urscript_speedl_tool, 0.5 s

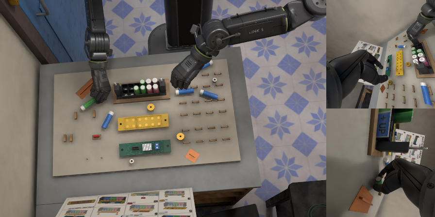R -317 1342 502, -55 71 -44, 62 0 -78, 13, tips 13 22 104, 13 58 106, 5 36 62, -8 34 55, -18 33 50. L -11 1162 478, -10 98 -20, 79 20 58, 11, tips 13 -23 105, 13 -56 106, 5 -37 62, -8 -34 55, -18 -33 50. Base. Camera 1364, -5 95 32, 100 6 0

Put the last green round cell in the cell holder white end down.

speedl(in_tool([0.000, 0.000, 0.000, 0.00, 0.00, 0.00]), a=5) # right
rq_move(242) # right
set_thumb([0.000, 0.011, 0.000]) # right
set_index([0.001, -0.016, 0.000]) # right
set_middle([0.000, 0.000, 0.000]) # right
set_ring([0.000, 0.000, 0.000]) # right
set_little([0.000, 0.000, 0.000]) # right
speedl(in_tool([0.000, 0.000, 0.000, 0.00, 0.00, 0.00]), a=5) # left
rq_move(220) # left
set_thumb([0.000, 0.000, 0.000]) # left
set_index([0.000, 0.000, 0.000]) # left
set_middle([0.000, 0.000, 0.000]) # left
set_ring([0.000, 0.000, 0.000]) # left
set_little([0.000, 0.000, 0.000]) # left
set_base([0.000, 0.000, 0.000])
